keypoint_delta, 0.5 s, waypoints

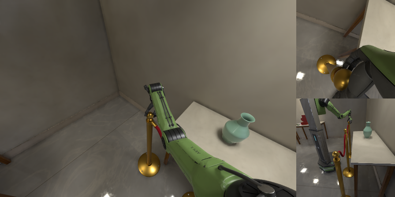R 14 605 503, -49 83 -28, 73 56 39, 59, tips 15 10 125, 24 83 125, 7 83 126, -10 40 65. Base. Camera 1547, 0 67 74, 100 0 0

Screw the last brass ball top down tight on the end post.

R431503539692489388571499461t500500500i500500500m500500500r500500500 B500500500
